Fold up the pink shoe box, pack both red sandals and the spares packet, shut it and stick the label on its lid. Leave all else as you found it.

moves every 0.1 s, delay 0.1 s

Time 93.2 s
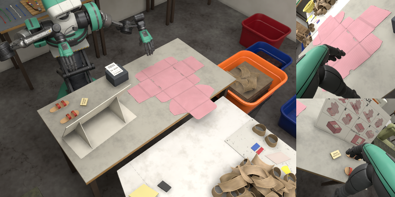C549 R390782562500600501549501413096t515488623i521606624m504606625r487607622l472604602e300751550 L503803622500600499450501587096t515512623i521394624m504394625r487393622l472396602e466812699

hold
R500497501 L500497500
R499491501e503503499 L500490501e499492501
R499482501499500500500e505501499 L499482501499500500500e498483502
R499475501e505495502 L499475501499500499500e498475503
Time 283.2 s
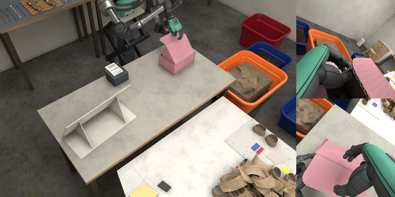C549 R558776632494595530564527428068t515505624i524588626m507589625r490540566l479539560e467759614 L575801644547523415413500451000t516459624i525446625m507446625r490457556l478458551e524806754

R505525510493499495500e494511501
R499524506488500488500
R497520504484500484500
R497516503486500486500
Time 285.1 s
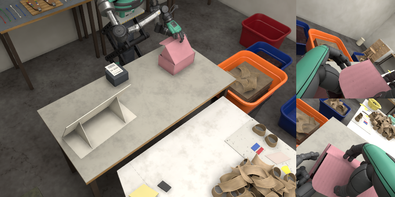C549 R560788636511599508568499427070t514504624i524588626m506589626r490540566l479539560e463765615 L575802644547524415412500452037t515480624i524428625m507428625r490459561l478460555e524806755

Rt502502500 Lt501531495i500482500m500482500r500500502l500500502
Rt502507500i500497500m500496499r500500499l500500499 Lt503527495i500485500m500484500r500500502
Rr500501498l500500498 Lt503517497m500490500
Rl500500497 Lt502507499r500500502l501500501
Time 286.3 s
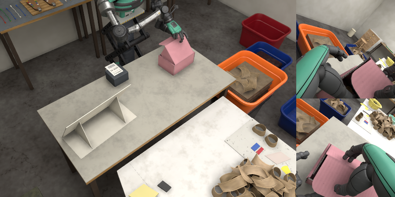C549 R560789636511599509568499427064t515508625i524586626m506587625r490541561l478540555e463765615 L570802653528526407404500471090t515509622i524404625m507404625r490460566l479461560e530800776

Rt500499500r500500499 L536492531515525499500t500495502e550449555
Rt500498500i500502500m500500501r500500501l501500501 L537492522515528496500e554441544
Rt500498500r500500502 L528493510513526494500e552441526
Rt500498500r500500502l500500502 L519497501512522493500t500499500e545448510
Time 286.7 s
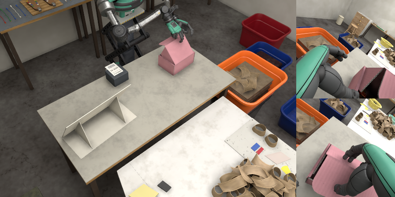C549 R560789636511599509568499427065t515507625i524587626m506587625r490541560l479540554e463765615 L580799663501541409400505501084t515503624i524404625m507404625r490460566l479461560e546784791

Rt501500500i500499500m500498500r500500502l500499502 L515499497510519493500e537455501
Ri500500499m500500499r500500502 L513501495510518493500
Ri500499500m500499500l501500502 L513502494510519492500
Rm500499500r500500502 L513502493510520491500
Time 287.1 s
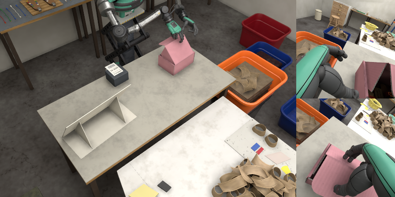C549 R560789636511599509568499427066t515506625i524587625m506587625r490541563l478539556e463766615 L587799662478557421407513535083t515502624i524404625m507404625r490460566l479461560e565761791

Ri500501500m500501500 L512502492510519491500
Ri500499500m500499500l500500501 L511501491509518492500e517481484
Ri500501500m500501500 L510501491509517492500e514488483
L509501490508517492500
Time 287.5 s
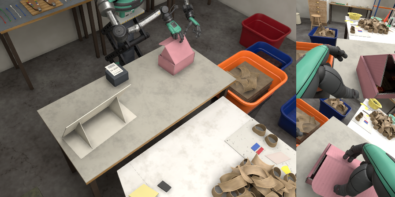C549 R560789636511599509568499427066t515506625i524587625m506587625r490541564l479540558e463765615 L591800660468569435420517557083t515502624i524404625m507404625r490460566l479461560e571754787

L509501488508518492500
L509501486508518491500
L510503482510521490500
L513504476512525488500
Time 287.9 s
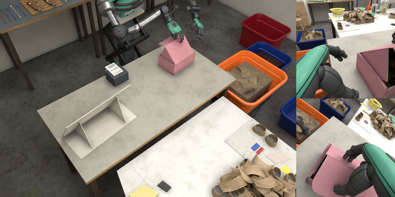C549 R560789636511599509568499427067t515506625i524587626m506588625r490541564l479540558e463766615 L595801656463579452438518577083t515502624i524404625m507404625r490460566l479461560e576752778

Rt500499500i500501500r500500502l500500501 L514506469512527488500
L515509462512527487500
Rr500499501 L514511459512525487500
Rl501499501 L512512459511522488500
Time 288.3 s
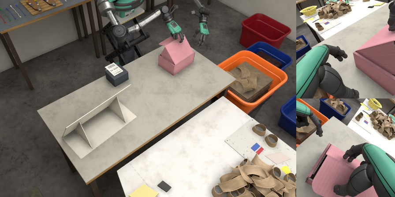C549 R560789636511599509568499427068t515505625i524588626m506588625r490541566l478540559e463766615 L601805642466592483478509597083t515502624i524404625m507404625r490460566l479461560e580758746

L503513465508516491500
L492515473505509494500
L484517483502504497500
L479515490
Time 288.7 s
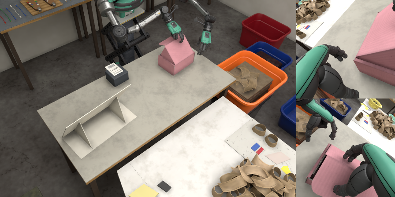C549 R560789636511599509568499427068t516505625i524588626m506588625r490540566l479539560e463765615 L601810630473596499498500600083t515502624i524404625m507404625r490460566l479461560e576757728

Rt499500500 L479512498500500499500e501504509
Rt499500499 L480508506
L486504509
L493502506
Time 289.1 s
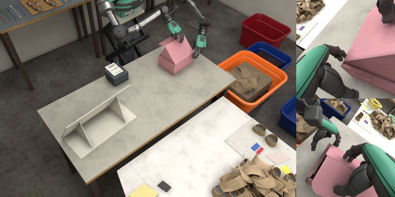C549 R560789636511599509568499427068t515505624i524588626m506588625r490540566l479539560e463765615 L592815629474597500499500600084t515502624i524404625m507404625r490460566l479461560e577759732

hold
hold
R497503498497499497500t500501501
R495506497494499494500 Li501503501
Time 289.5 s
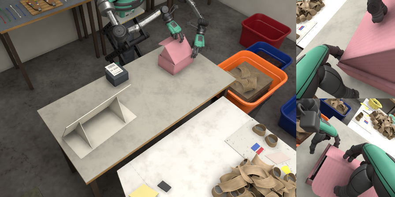C549 R560789636511599509568499427069t514504624i524588626m506588625r490540566l479539560e462766615 L591815630474597500499500600084t515502624i523403625m507404625r490460566l479461560e577760732

R497508495494499494500t500502501 L499500500
R502509493495500496500 L499500500
R506510491498500499500t499502500
R508510491501500501500t498503500
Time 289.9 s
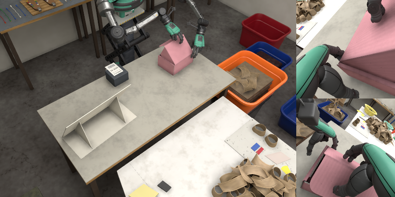C549 R560791634518598502568489428070t516503625i524588626m506588625r490540566l479539560e459767614 L591815630474597500499500600084t515502624i524404626m507404625r490460566l479461560e577760732

R507510492502500502500t498504500 Li500503500
R507511493503500502500t498506500r500500501
R508511492504500504500t499508500r500501502
R508509491505500505500
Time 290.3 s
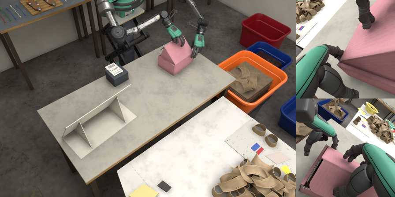C549 R563796631514599505569493428073t515501624i524588626m506588625r490540565l479539560e461768615 L591815630474597500499500600084t515502624i523403625m507404625r490460566l479461560e577760732

R506505494504500503500t499509501r500500502
Rt500509501r500500501 Li501504501
hold
Rt500508500
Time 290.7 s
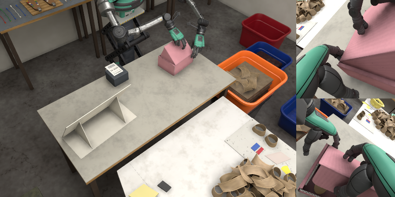C549 R564797630510599509569499428069t514504624i524588626m506589625r490540567l479539560e462767616 L591815630474597500499500600084t515502624i523403625m507404625r490460566l479461560e577760732

Rt500508500r500500499
R499503501497500497500t501507500 Li501504500
R496508503494500494500
R494513505491500491500
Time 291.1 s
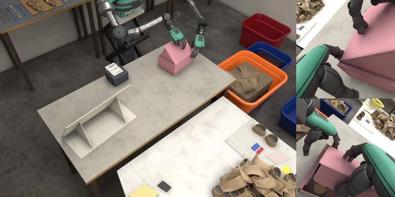C549 R564798630512599508569497428067t514506624i524588626m506588625r490540566l479539560e462768616 L591815630474597500499500600084t515502624i524404625m507404625r490460566l479461560e577760732

R494515505489500489500e484510499 Li501504501
R496512504492500492500e488506499
R498507502t500505500
Rt500504500r500500501
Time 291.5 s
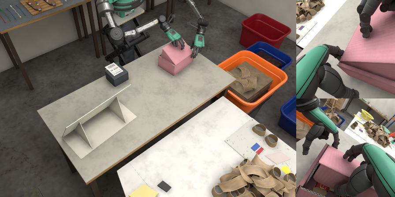C549 R563802631524597495568479429067t515507624i524588626m506589625r490540566l479539560e456771615 L591815630474597500498500600084t515502624i524404625m507404625r490460566l479461560e577759732

hold
Li501505501
R499500499508499508500t500503500
R497499499519498520500r499500500
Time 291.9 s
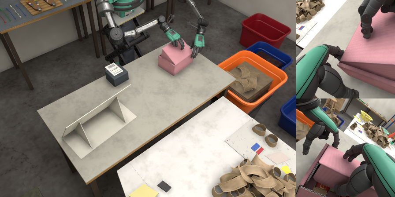C549 R562802631521598498569484429068t515506624i524588626m506591625r490540566l479539560e457771615 L591815630474597500498500600084t515502624i524404625m507404625r490460566l479461560e577760732

R496500501523497522500m500497500
R496506503519498518500
R495511504513499512500m499492501
R495514505509500509500m499489502r501500500
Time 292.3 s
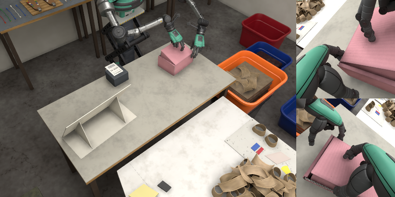C549 R560802632498598522570517431074t515503624i524589625m507595624r489540566l479539560e462768616 L591815630474597500499500600083t515502624i524405626m507404625r490460566l479461560e577760732

R496514504506500507500m499488501
R498511503504500504500t500499500 Li499498499
R498508502t500497500 Li499496499
R499504502502500501500t500496500
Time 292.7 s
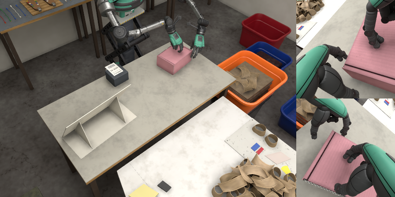C549 R559806633493596527569524432063t515508624i524588625m506584625r490540566l479539560e463769617 L591816630474597500499500600082t515502624i524407626m507404625r490460566l479461560e577760732

Rm499501501
Rm499502501
Ri500499500m500503501
Rm500504501 Le497507499
Rm500505501 L500499499e493515498
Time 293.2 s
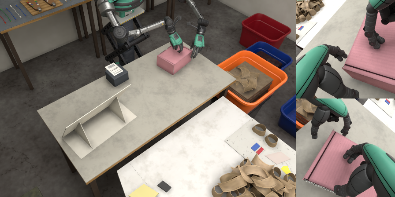C549 R559806633493596527569525432066t515505624i524589625m506584625r490540566l479539560e463769617 L591815630474597500499500600083t515502624i524405625m507404625r490460566l479461560e576760732

R499503501m500506501 Le490521497
Rm500506501 Le488522496
Rm500507501 Le487522495
Rm500507501 L501499499e486521493
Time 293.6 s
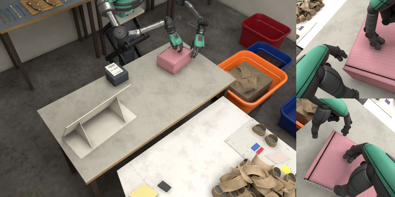C549 R559806634493596527569525432066t515505624i524588625m506585625r490540566l479539560e463769617 L591815630474597500499500600083t515502624i524405625m507404625r490460566l479461560e571769730

Rm500508501e500498499 Le484520491
Rm500509501 Le482519489
Le481517488
Rm501510501 L501500499e481516487
